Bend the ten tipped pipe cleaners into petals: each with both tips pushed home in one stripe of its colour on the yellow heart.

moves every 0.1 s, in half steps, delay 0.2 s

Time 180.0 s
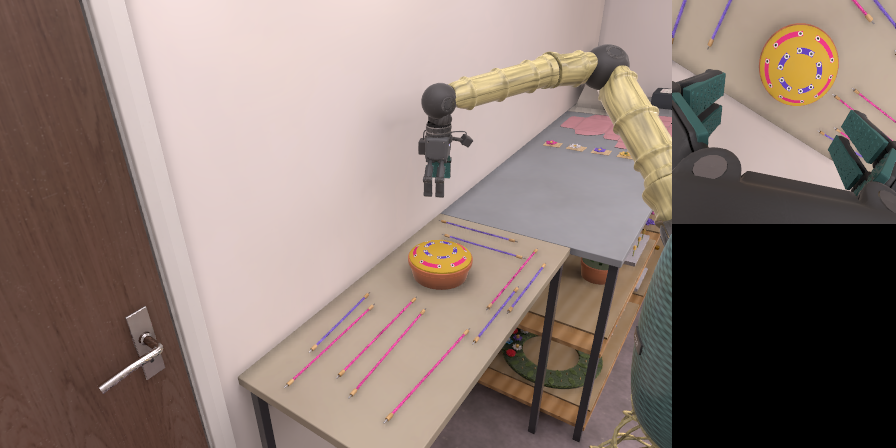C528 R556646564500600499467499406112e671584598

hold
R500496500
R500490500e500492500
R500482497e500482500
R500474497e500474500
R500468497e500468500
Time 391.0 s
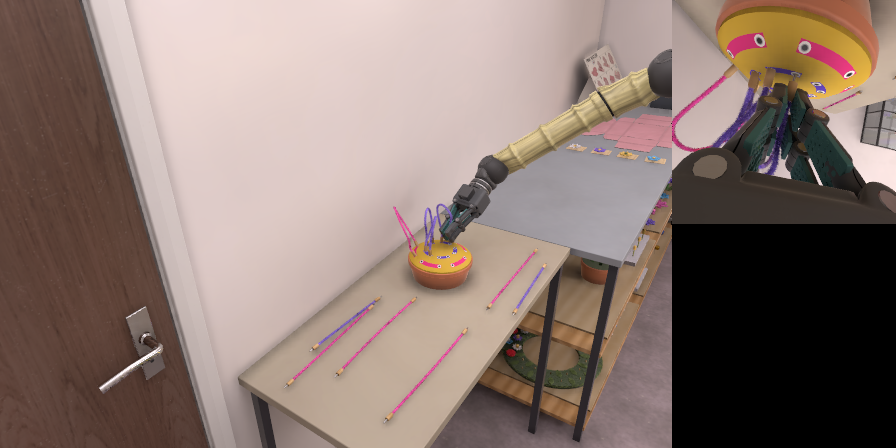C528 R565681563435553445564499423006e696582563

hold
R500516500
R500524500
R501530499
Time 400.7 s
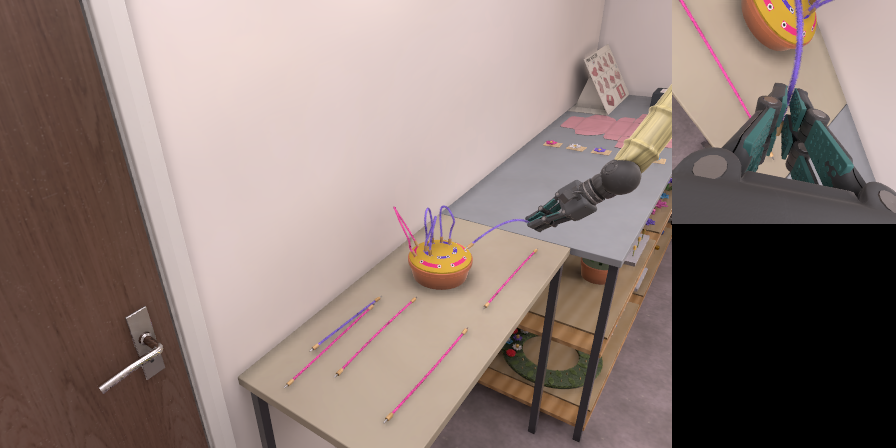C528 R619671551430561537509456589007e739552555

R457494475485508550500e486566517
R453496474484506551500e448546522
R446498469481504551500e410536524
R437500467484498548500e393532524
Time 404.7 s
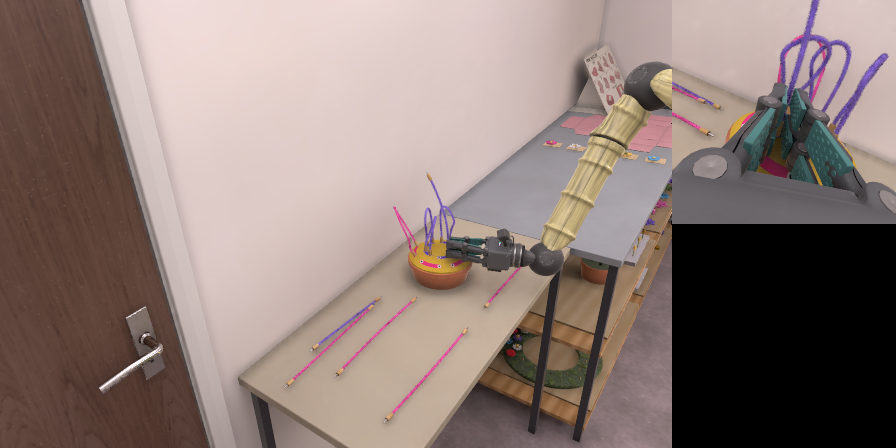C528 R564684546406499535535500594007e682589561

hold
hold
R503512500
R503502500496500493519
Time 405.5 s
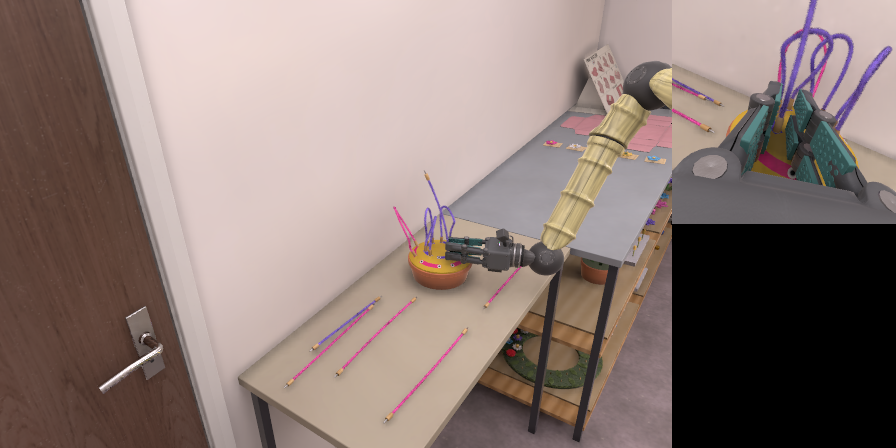C528 R564684546406502535535500594026e683588561

R518498493
R538496487501500501514
R551484480501500504500
R553470477499500507531
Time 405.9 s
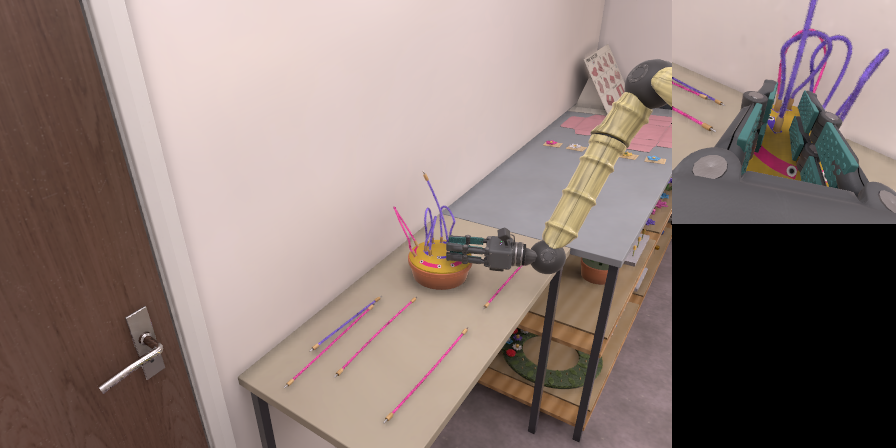C528 R567684545406502535535500594026e686587562

R546446481499500510500
R537422483499498513500
R518404487500498514500
R499398493499500516500
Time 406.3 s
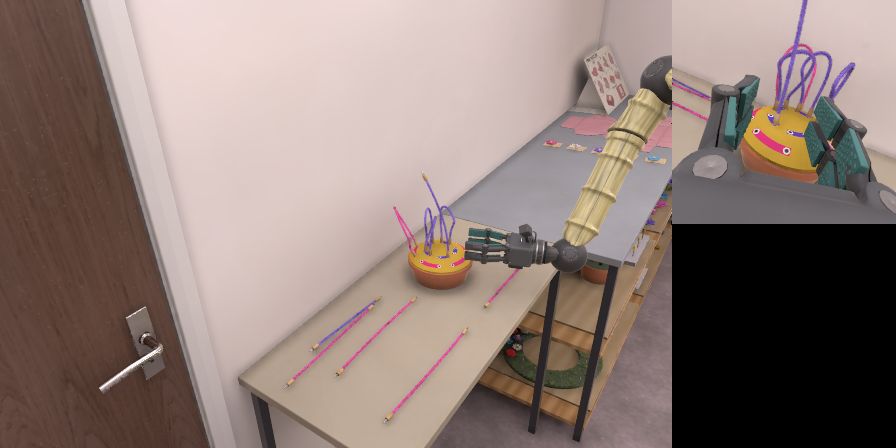C528 R578674541406497535535502594060e698583563

R475402500499500518500e511464500
R458412506499498518500e493470499
R449432509499498516500
R453452510499498513500
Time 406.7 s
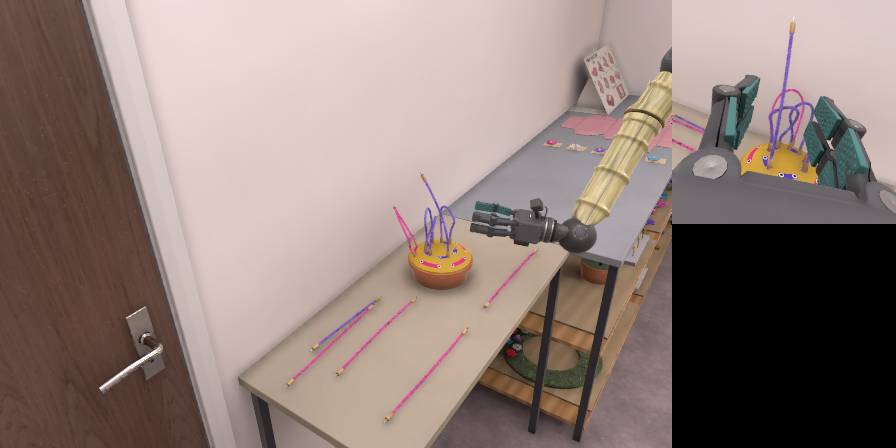C528 R576653540407486534533507594060e702575563

R463468506500500508500
R475478503501500504500
R487488502
hold
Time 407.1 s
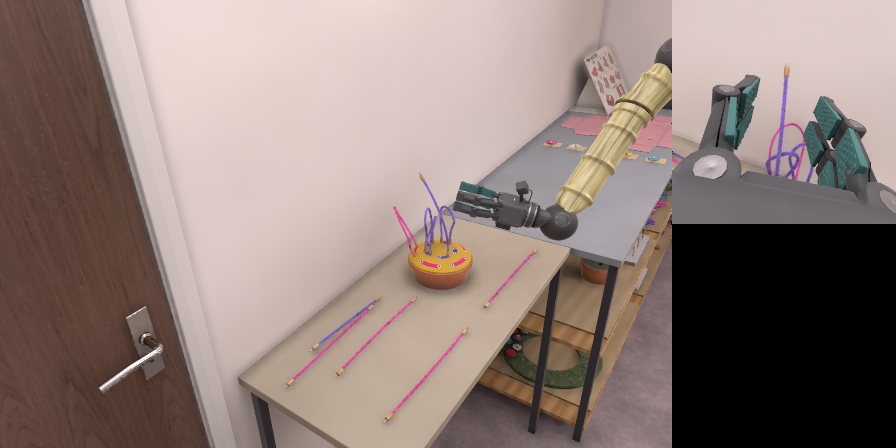C528 R567643542408479534532511594060e698573563

hold
hold
hold
hold
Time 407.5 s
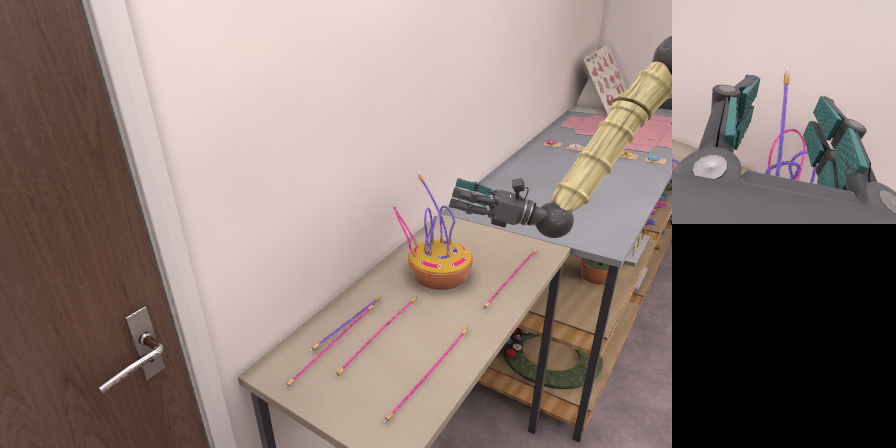C528 R566642542408478533532510594060e698573563

hold
hold
hold
hold
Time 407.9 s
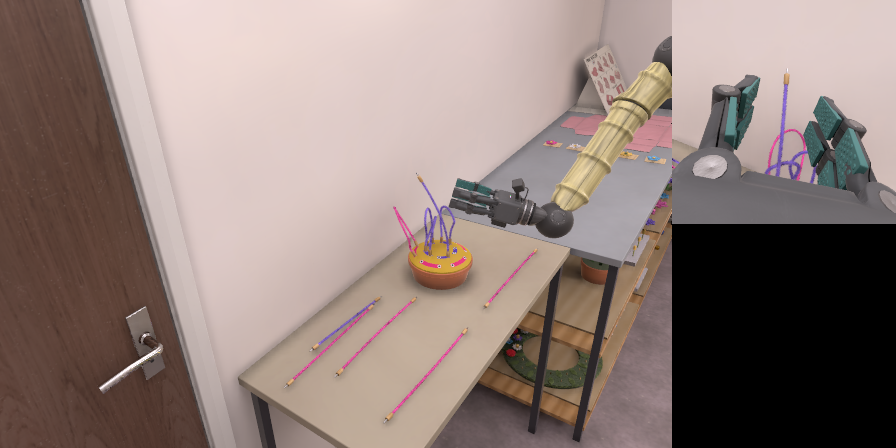C528 R566642542408478533532510594060e698573563

hold
hold
hold
hold
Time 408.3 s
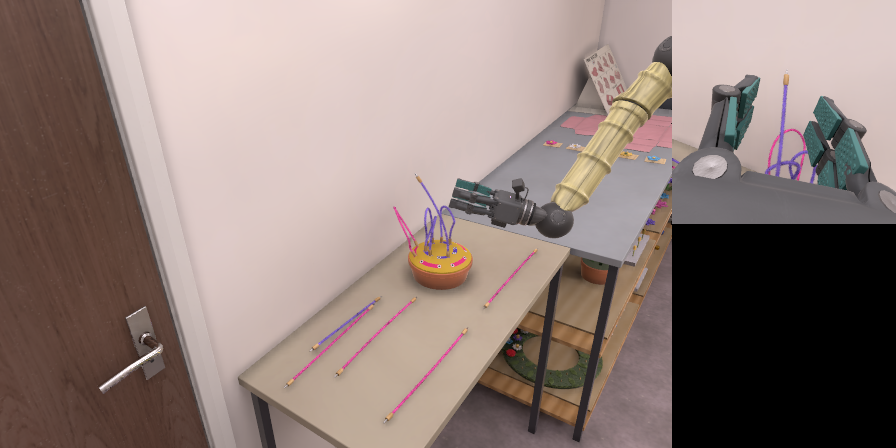C528 R566642542408478533532510594060e698573563

hold
hold
hold
hold
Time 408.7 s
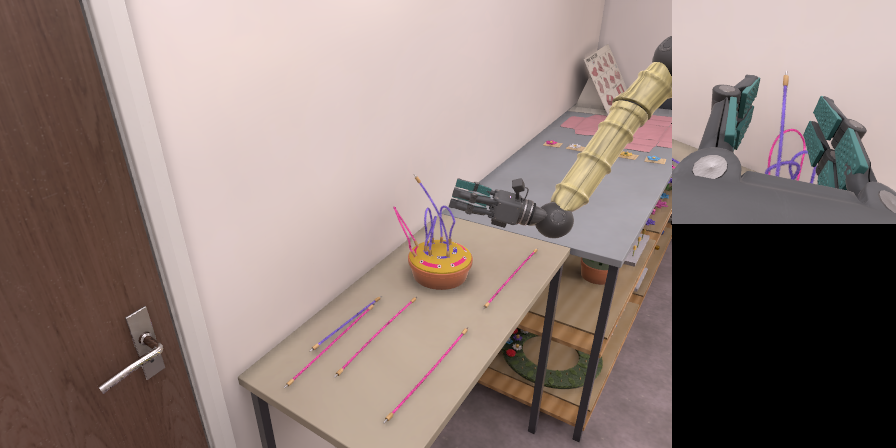C528 R566642542408478533532510594060e698573563

hold
hold
hold
hold
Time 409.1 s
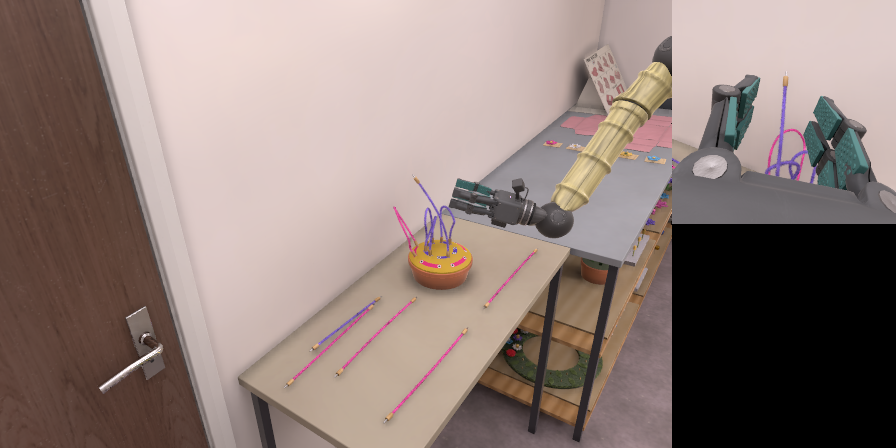C528 R566642542408478533532510594060e698573563

hold
hold
hold
hold
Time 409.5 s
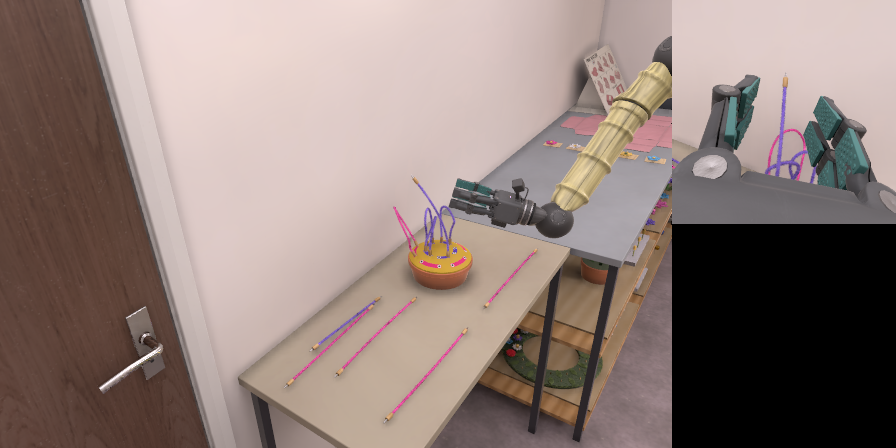C528 R566642542408478533532510594060e698573563

hold
hold
hold
hold
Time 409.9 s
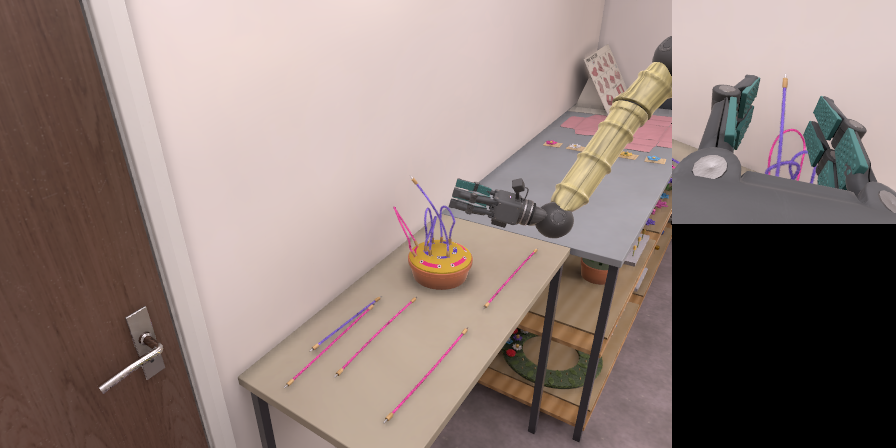C528 R566642542408478533532510594060e698573563

hold
hold
hold
hold
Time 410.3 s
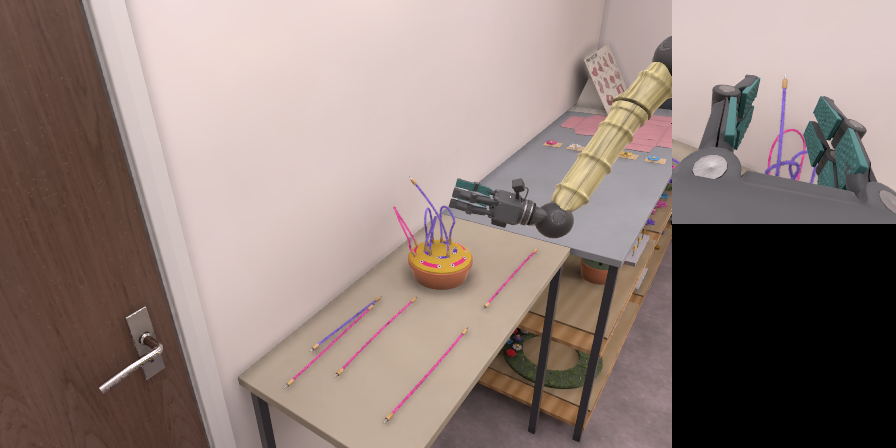C528 R566642542408478533532510594060e698573563

hold
hold
hold
hold
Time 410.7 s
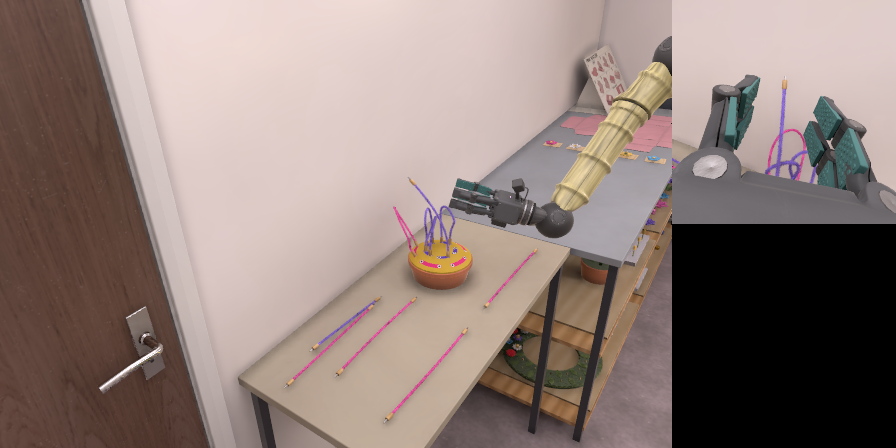C528 R566642542408478533532510594060e698573563

hold
hold
hold
hold
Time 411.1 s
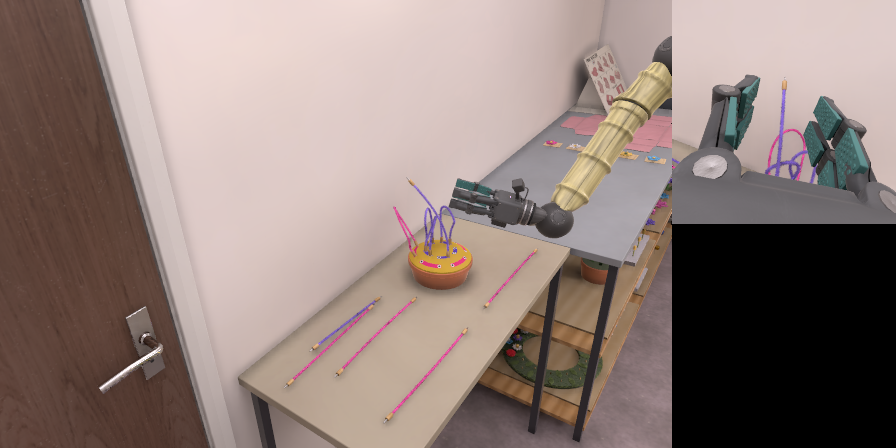C528 R566642542408478533532510594060e698573563

hold
hold
hold
hold
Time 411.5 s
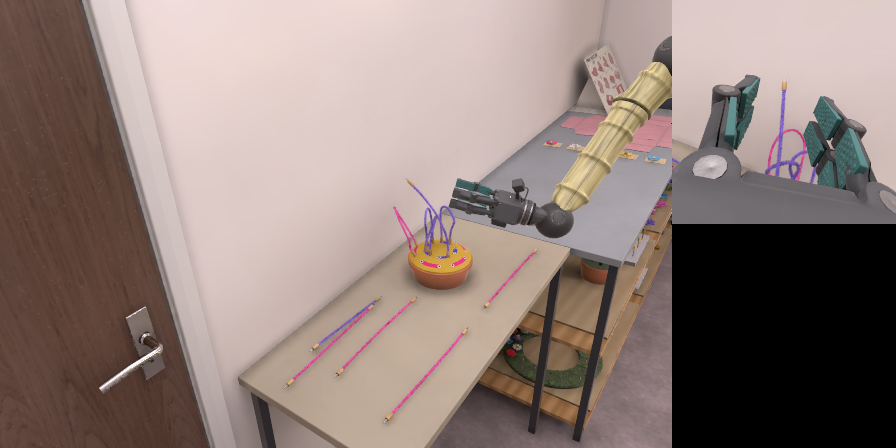C528 R566642542408478533532510594060e698573563

hold
hold
hold
hold
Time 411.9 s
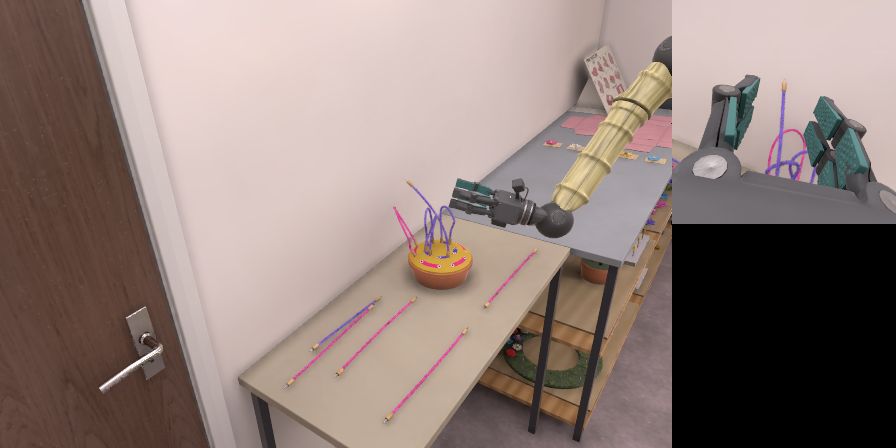C528 R566642542408478533532510594060e698573563

hold
hold
hold
hold
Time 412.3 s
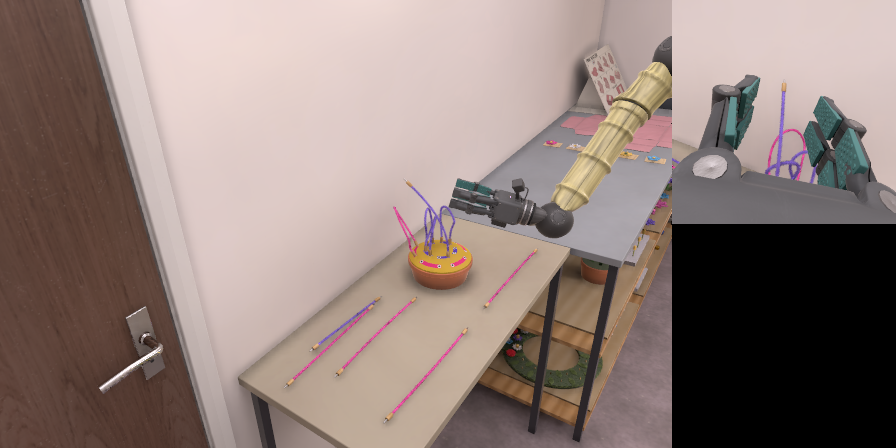C528 R566642542408478533532510594060e698573563

hold
hold
hold
hold
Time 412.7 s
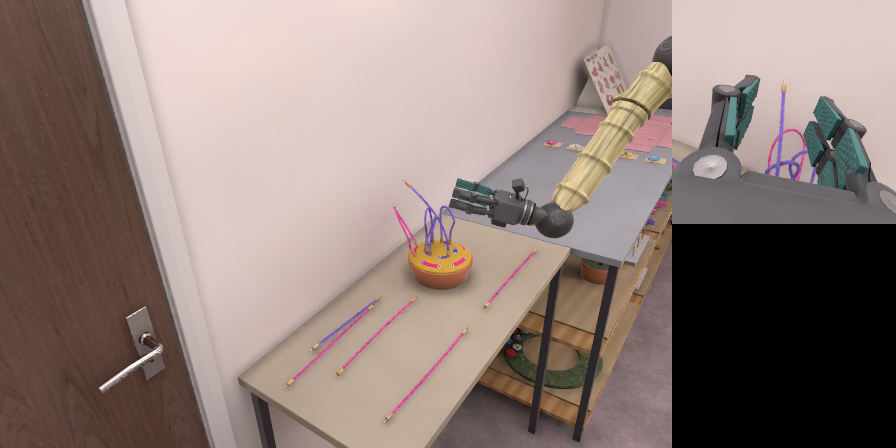C528 R566642542408478533532510594060e698573563

hold
hold
hold
hold
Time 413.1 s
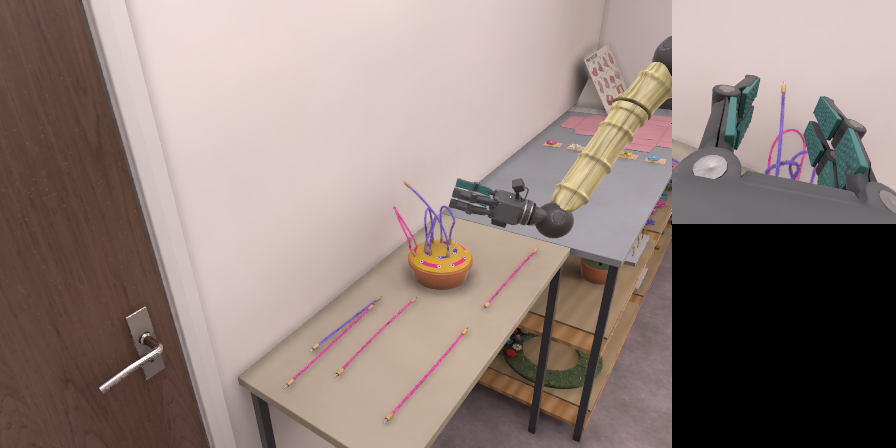C528 R566642542408478533532510594060e698573563

hold
hold
hold
hold
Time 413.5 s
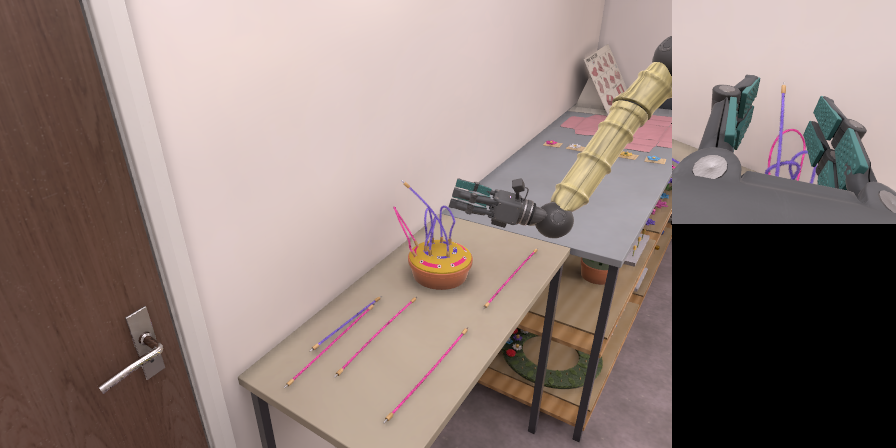C528 R566642542408478533532510594060e698573563

hold
hold
hold
hold
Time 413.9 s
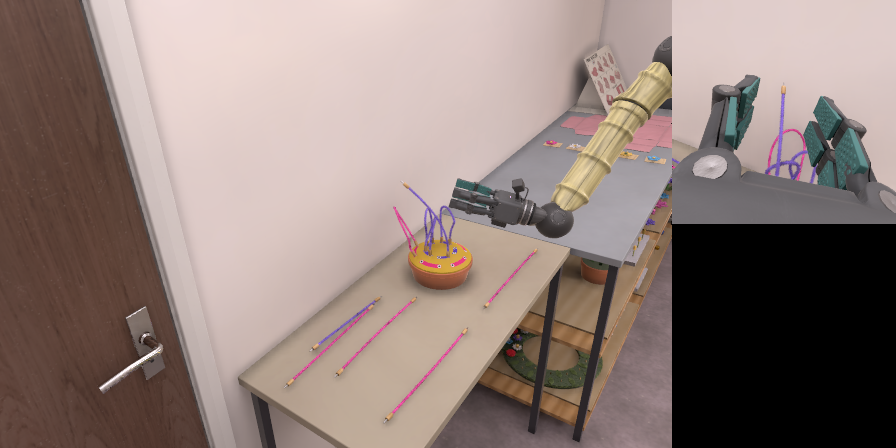C528 R566642542408478533532510594060e698573563

hold
hold
hold
hold
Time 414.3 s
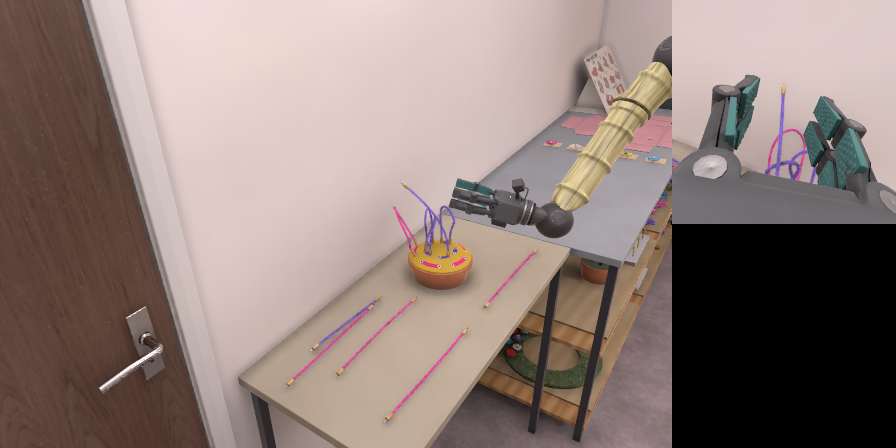C528 R566642542408478533532510594060e698573563

hold
hold
hold
hold
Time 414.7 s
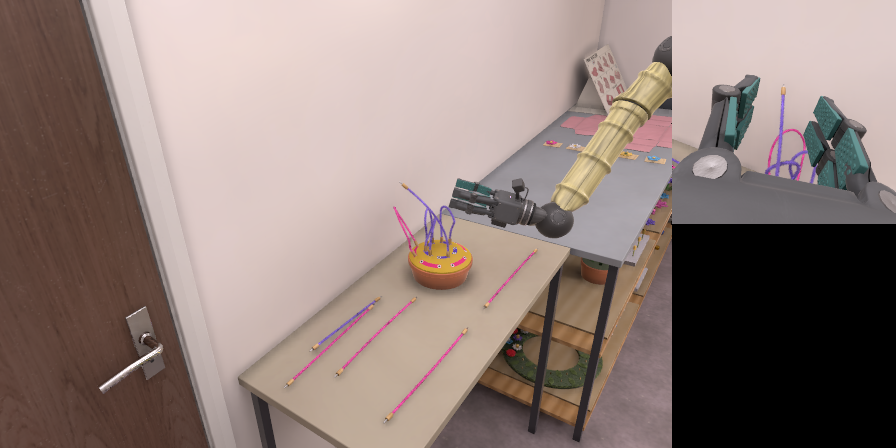C528 R566642542408478533532510594060e698573563

hold
hold
hold
hold
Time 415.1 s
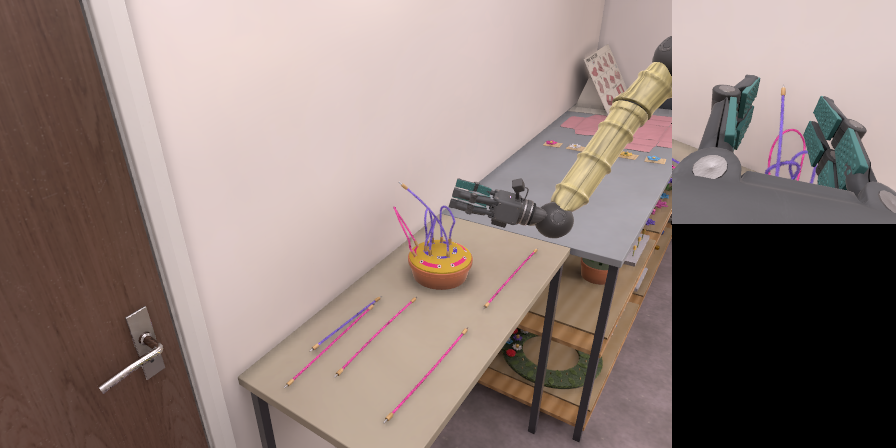C528 R566642542408478533532510594060e698573563

hold
R486502500507512487500
R470502502514524474500
R458500498519530463500
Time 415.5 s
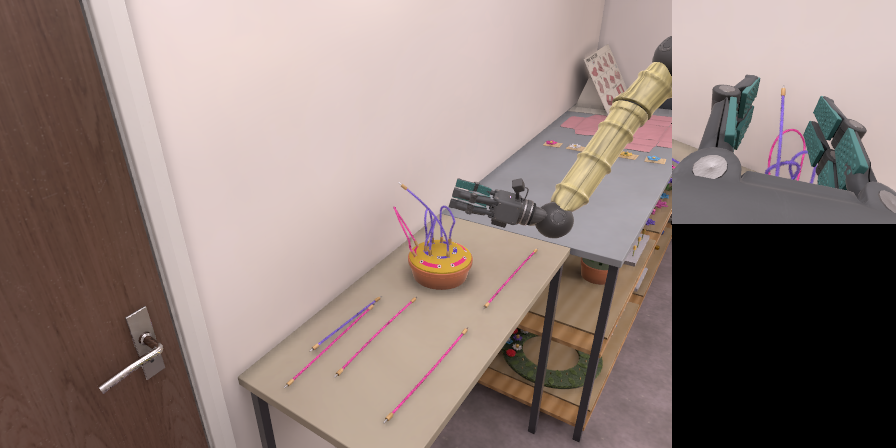C528 R566642543408479535533509594060e696572562

R453502499522536457500
R455502501522538457500
R455502501522536457500
R453500505524536459500e386454459
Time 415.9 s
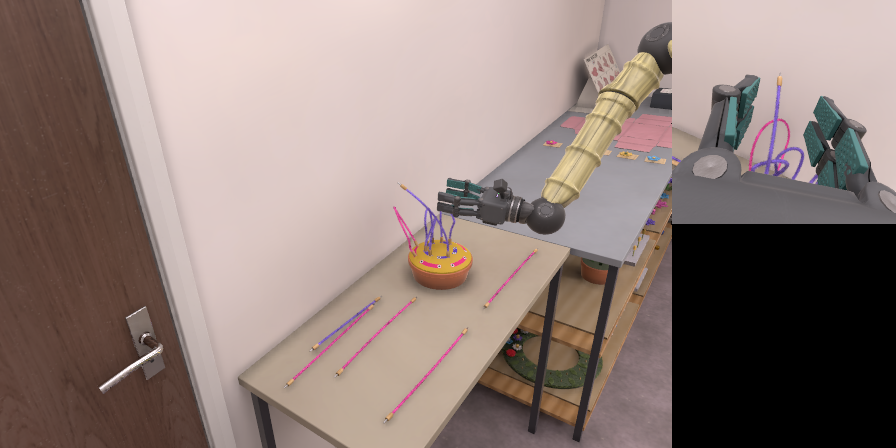C528 R557643543416497554554484583060e679563559

R453502508521534462486
R455502515515526470500
R459502525510518479480
R471502527504510490500
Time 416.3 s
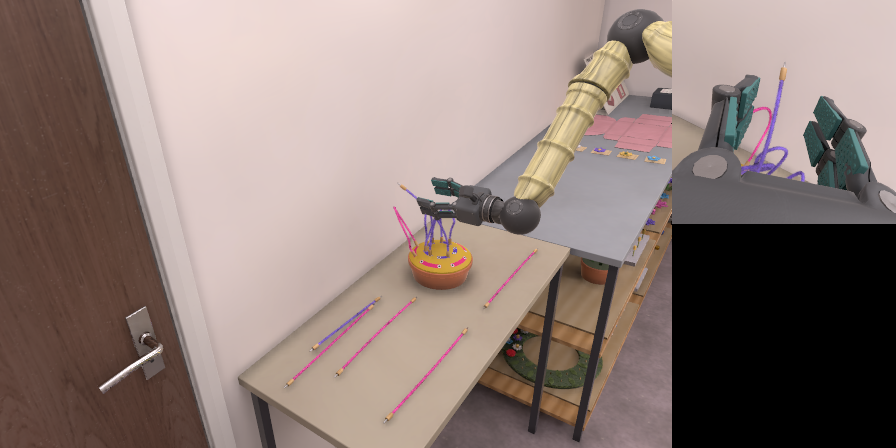C528 R547643545433509573563455563056e658556551

R480502520
R490500510
hold
hold
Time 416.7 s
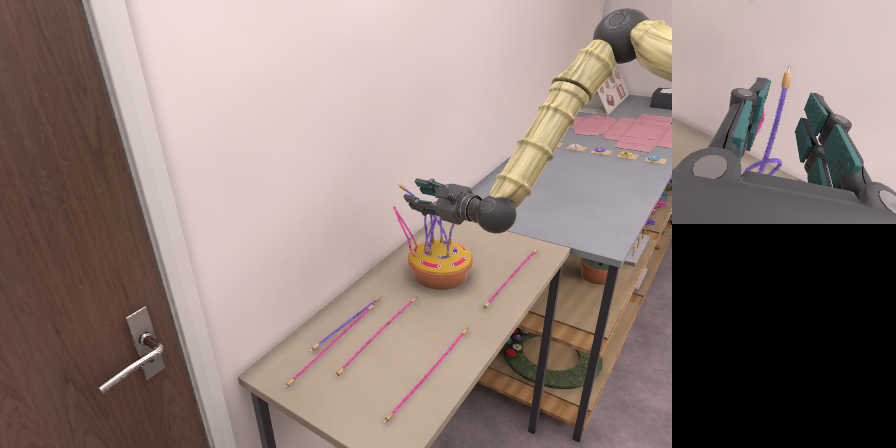C528 R541644550438511578563449558040e653556549

hold
hold
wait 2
R501500496500500500508
R514498483497498500500
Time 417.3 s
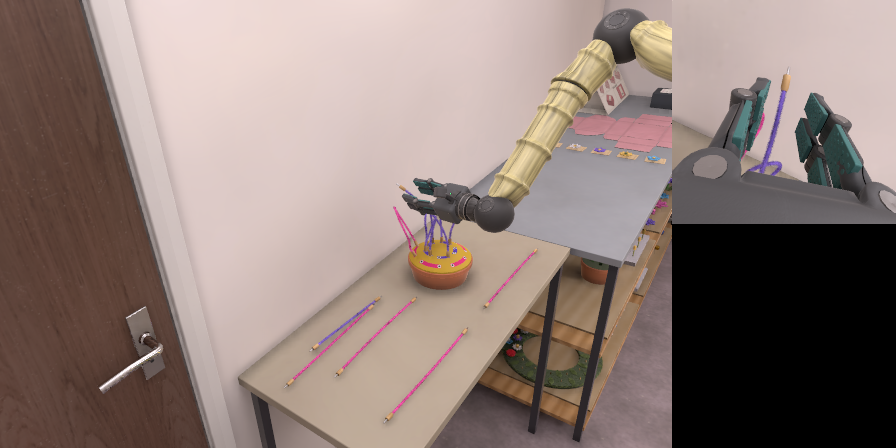C528 R541644550438511578563449558040e653556549

R528494471493494501518
R543488464484486504500
R550486463475478506500
R546486473472474506500
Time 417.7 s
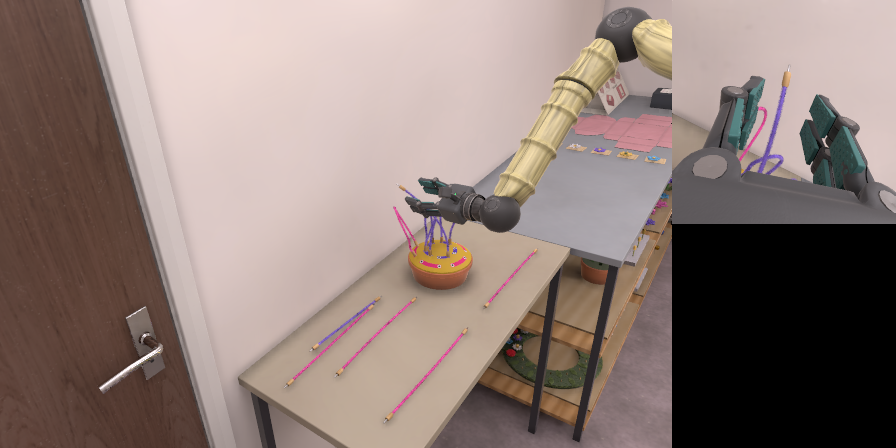C528 R545643546435514575562452562060e660554551

R537486483473474507500
R524492487479478507500
R513494493487486504500
R506498497493494501500
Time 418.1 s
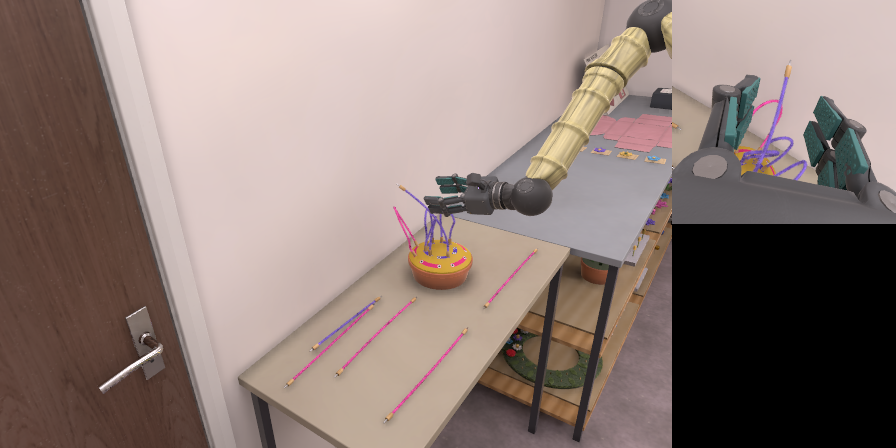C528 R555640540422524558551469580060e681553557

hold
hold
hold
hold
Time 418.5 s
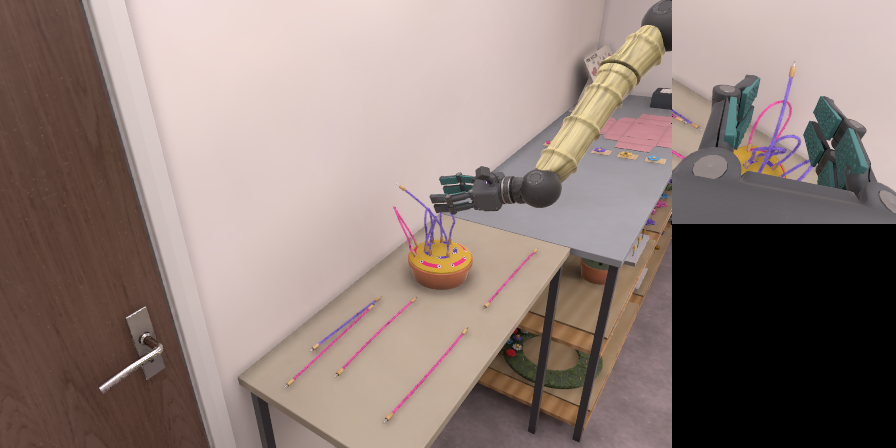C528 R556640540419525554548474584060e684553558

hold
R500500500
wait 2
R487506502515514493500e442488485
R473512505532528487500e381484467
R460516503541536484500
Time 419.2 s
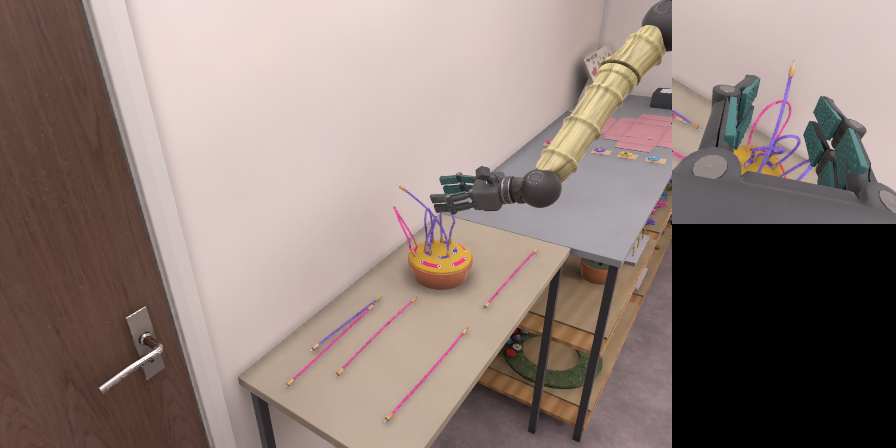C528 R554641541424523561552466578060e679552557

R458516503544542481500
R460514506548544480500
R459514510546544481488
R461512517537534485500
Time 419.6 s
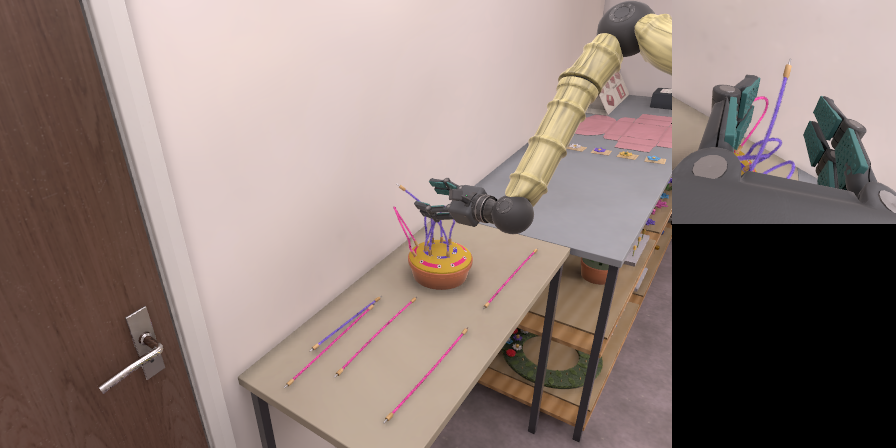C528 R547644543445510583563439549060e647554546

R466506526524522490481
R479500530513512496500
R489498528
R493500516
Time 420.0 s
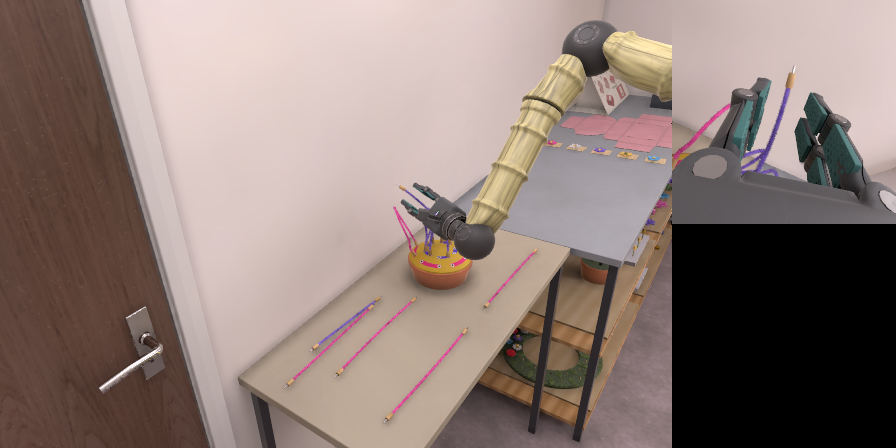C528 R539645549462496592564427524040e632559538

hold
hold
hold
R497498511500500503490
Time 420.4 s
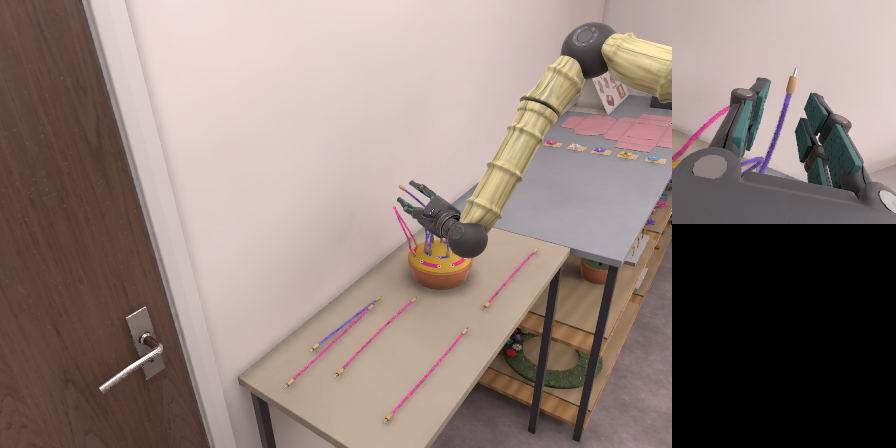C528 R538645550462496592564427524040e632560538

R492498526500500506484
R492500526500498506500
R493500518499498504500
R494498509
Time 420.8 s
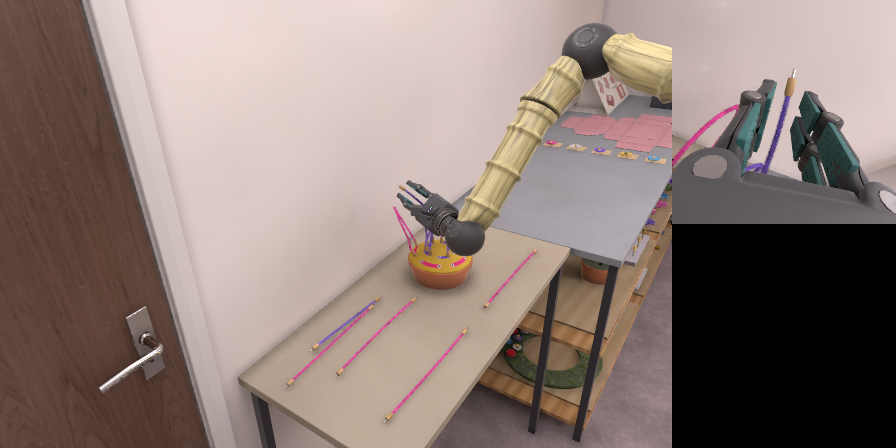C528 R537645554462495592566429524024e633560539

hold
hold
R500500500500500500476
hold
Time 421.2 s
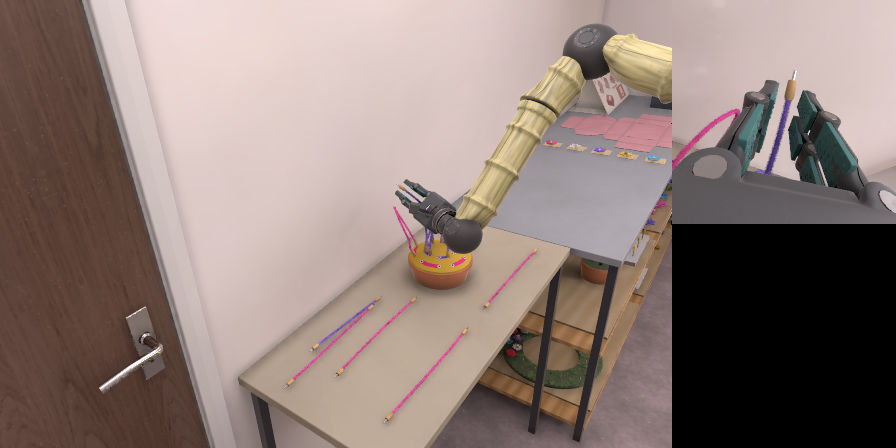C528 R537645556461495592567430525024e633561539

hold
hold
hold
hold
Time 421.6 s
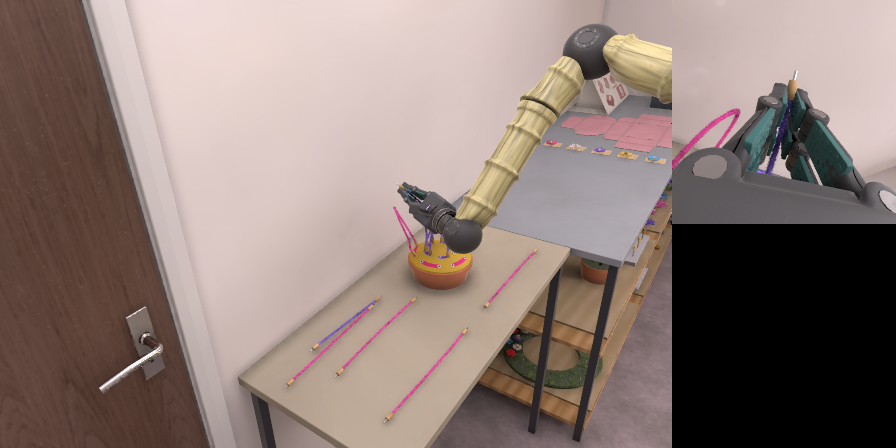C528 R537645556461495592567430525006e633561539

R510502493503504486500
R517508486504508467500
R522512480504510453500
R525514477505512443500
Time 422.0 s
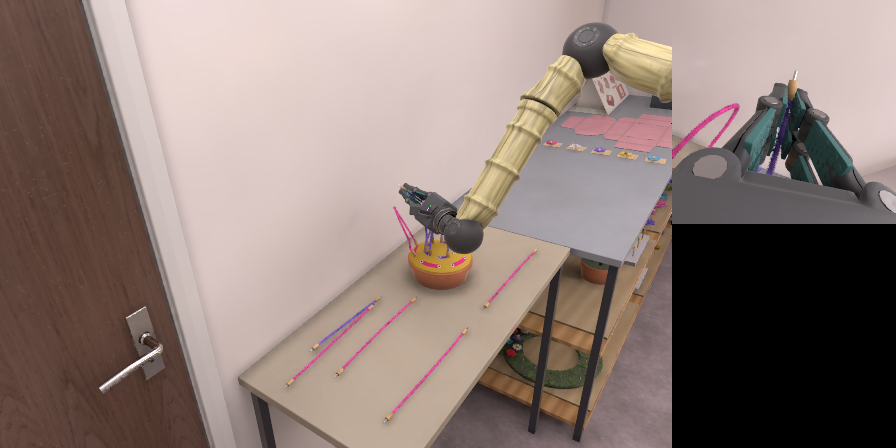C528 R539646554464500593555419521006e632558538

R528512477505512438500
R527514476502510435500
R525514477499508435500
R524518476498506434500
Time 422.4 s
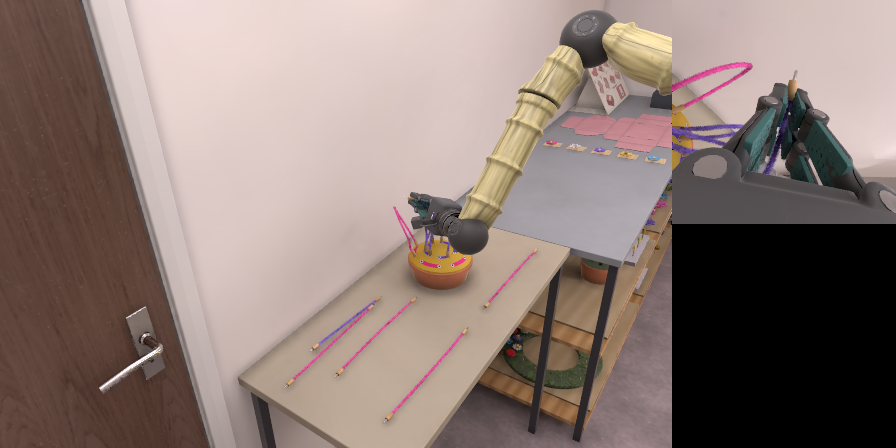C528 R544649549473511596519403516006e628551532

R522520477498504434500
R518522479495502434500
R517526483492502434500
R515526484492498434500
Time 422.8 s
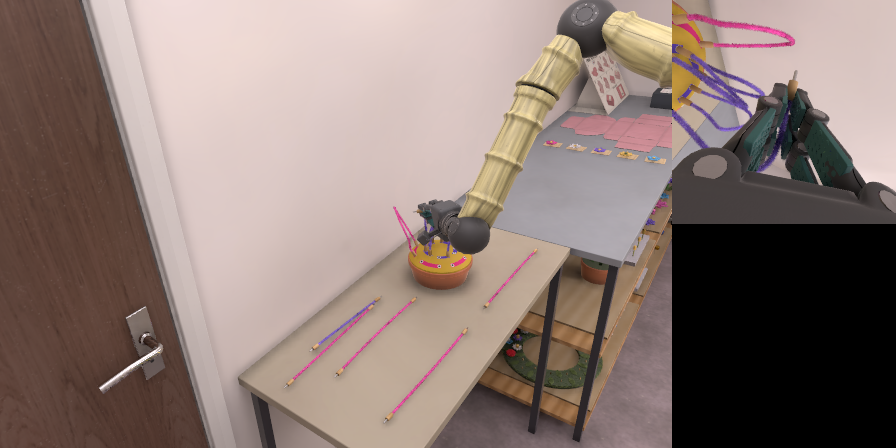C528 R549654544484524596470407518006e622545526

R513526484491496435500
R511526483488494435500
R510524484485492435500
R508522486484490437500
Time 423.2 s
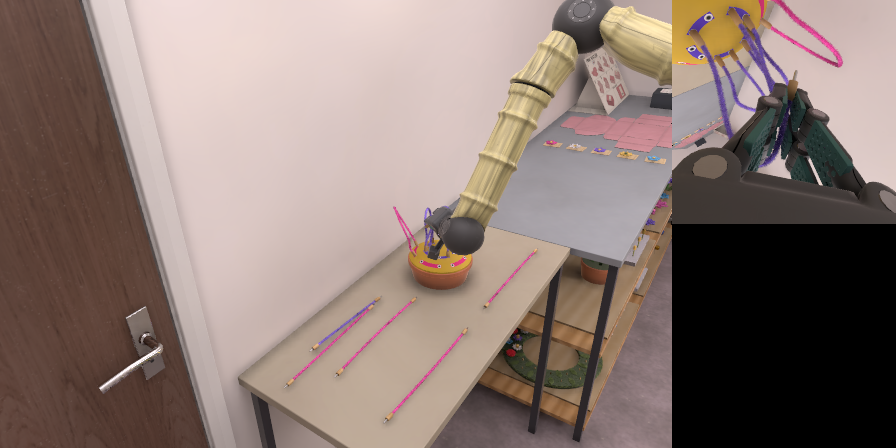C528 R553660540498538593424440523006e618542520

R506520489482488441500
R503520494481488442500
R503526508484490451500
R503536523487490462500
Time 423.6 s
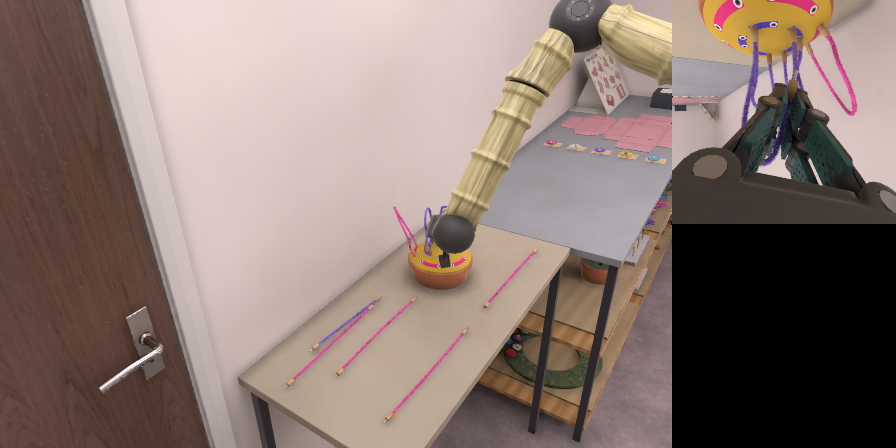C528 R554664539509548587405477522006e615541517

R505544535490492476500
R506544540494496489500
R505534532499498496500
R503522520
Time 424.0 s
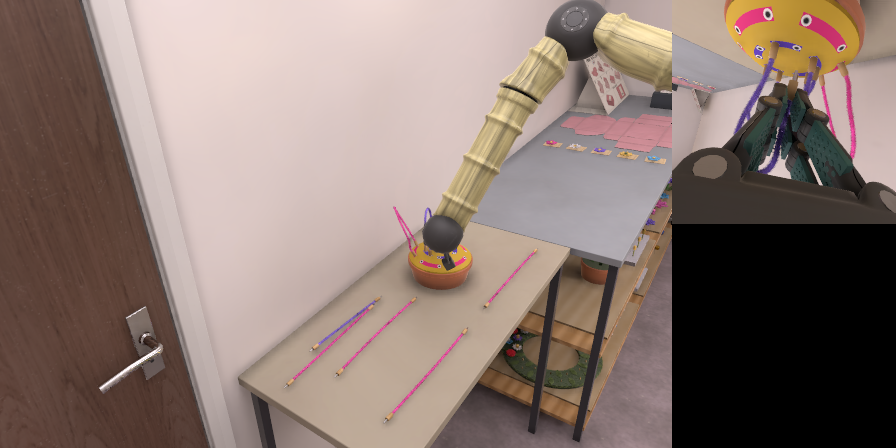C528 R555673546515552584402499518006e615547519

R500510508
hold
hold
hold
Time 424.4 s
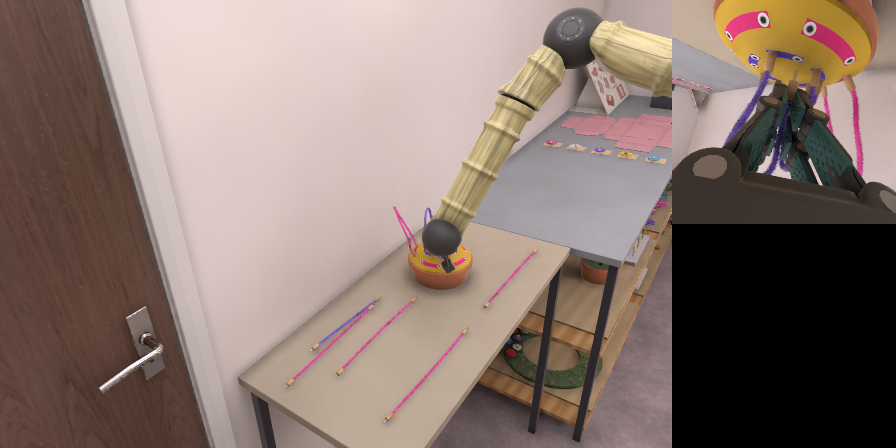C528 R555677548514552584401499517006e614549520

R501504499
R503508497
R503508497
R503506497
R500506497
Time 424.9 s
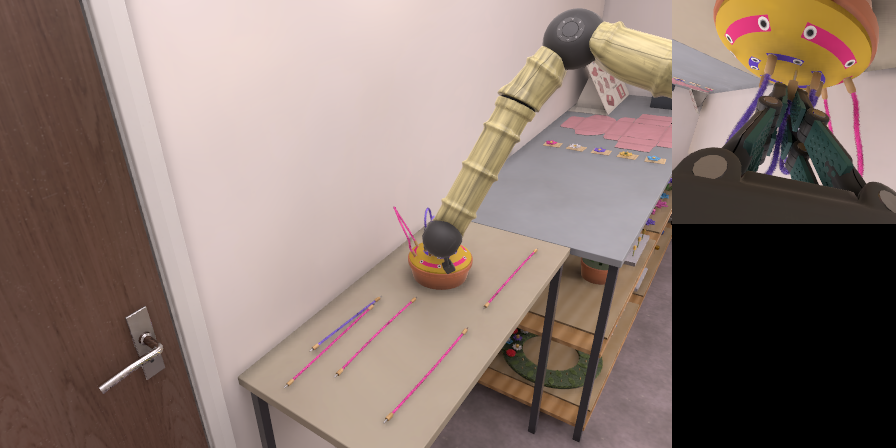C528 R555678548514552584401499517006e614550520

R499506499e503506506
R500508500
R501510501
R501510499
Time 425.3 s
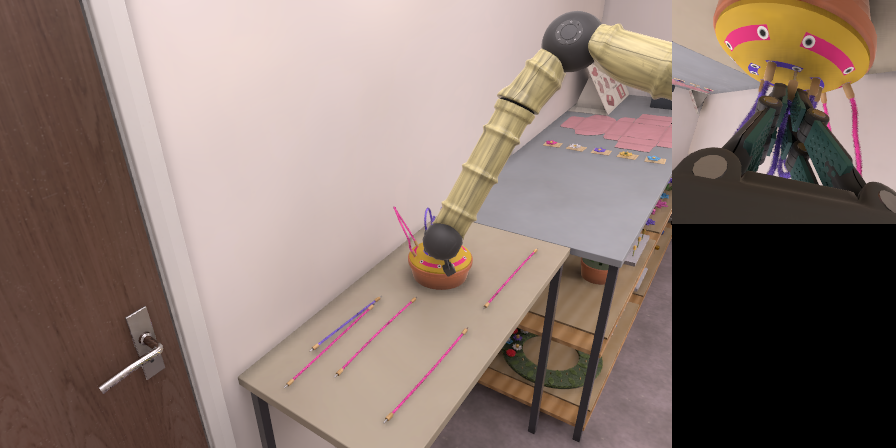C528 R555679548514552584402499517006e614552520

R500512497499500499500
hold
R501510499
R501510499
